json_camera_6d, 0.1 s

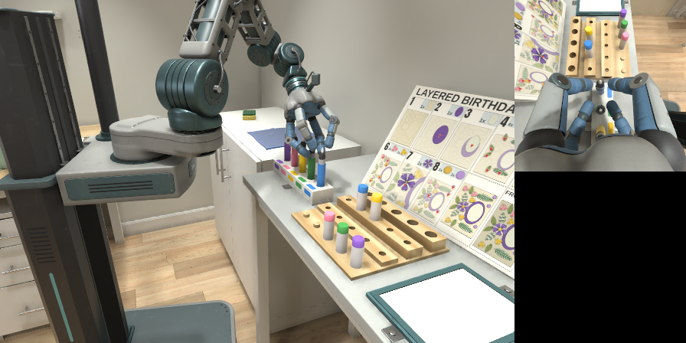R 149 -62 854, 24 93 -29, -83 35 43, 41, tips 0 -30 157, 31 0 158, 0 30 157, -30 0 157. Base. Camera 406, -3 -92 -38
{"arm": {"position": [0.149, -0.062, 0.854], "rotation": [-0.496, -0.136, -0.858, -0.833, 0.352, 0.426], "gripper": 0.041, "thumb": [0.000, -0.030, 0.157], "index": [0.031, 0.000, 0.158], "middle": [0.000, 0.030, 0.157], "ring": [-0.030, 0.000, 0.157]}, "base": [0.000, 0.000, 0.000]}

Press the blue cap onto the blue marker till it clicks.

{"arm": {"position": [0.144, -0.100, 0.850], "rotation": [-0.488, -0.105, -0.866, -0.842, 0.318, 0.435], "gripper": 0.041, "thumb": [0.000, -0.030, 0.157], "index": [0.031, 0.000, 0.158], "middle": [0.000, 0.030, 0.157], "ring": [-0.030, 0.000, 0.157]}, "base": [0.000, 0.000, 0.000]}
